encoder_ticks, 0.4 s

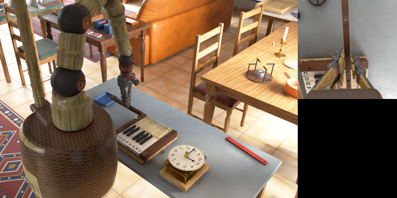R joints -26 19 43 99 1 18 -73, 453 211 133, 1 1 -100, 99 15 1, 13. Torso joints 342. Base. Camera -385 -969 1095, 54 64 -54, 77 -64 2
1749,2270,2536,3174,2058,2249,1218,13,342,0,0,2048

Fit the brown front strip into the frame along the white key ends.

1827,2190,2592,3297,2054,2155,1145,0,342,0,0,2048
